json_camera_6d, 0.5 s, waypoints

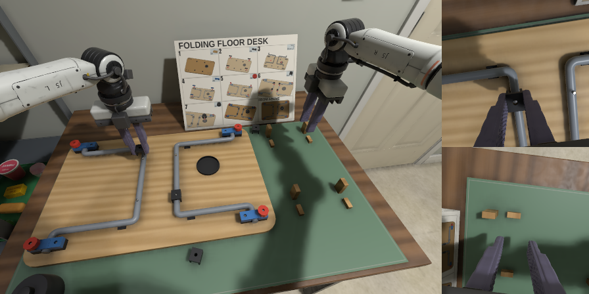R 272 -75 658, -1 67 74, 12 74 -67, 38. L -239 6 622, 0 67 75, 99 -11 9, 24. Base. Camera 540, 0 -67 -74
{"right": {"position": [0.272, -0.075, 0.658], "rotation": [0.993, -0.083, 0.082, 0.117, 0.736, -0.667], "gripper": 0.038}, "left": {"position": [-0.239, 0.006, 0.622], "rotation": [-0.146, -0.737, 0.660, 0.989, -0.111, 0.094], "gripper": 0.024}, "base": [0.000, 0.000, 0.000]}

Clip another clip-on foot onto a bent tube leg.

{"right": {"position": [0.273, -0.074, 0.657], "rotation": [0.993, -0.088, 0.083, 0.121, 0.732, -0.671], "gripper": 0.038}, "left": {"position": [-0.237, 0.023, 0.624], "rotation": [-0.145, -0.732, 0.665, 0.989, -0.105, 0.101], "gripper": 0.013}, "base": [-0.001, 0.000, 0.000]}
